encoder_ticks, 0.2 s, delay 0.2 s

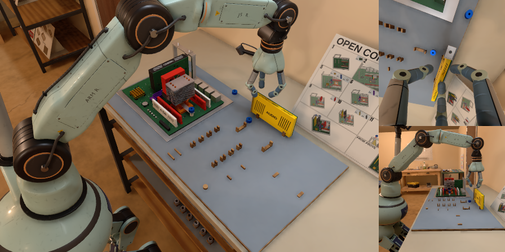R joints 14 35 60 3 75 -2, 583 -142 133, 0 1 -100, 98 -21 0, 39, tips 0 -28 147, 24 14 147, -24 13 146. Torso joints 208. Base. Camera -37 -581 726, 42 56 -71, 78 -63 -4
2208,2450,2730,2085,2901,2021,39,0,-28,147,24,14,147,-24,13,146,208,0,0,2048

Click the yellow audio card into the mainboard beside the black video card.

2248,2521,2630,2083,2925,1845,40,0,-28,147,24,14,147,-25,14,146,208,0,0,2048
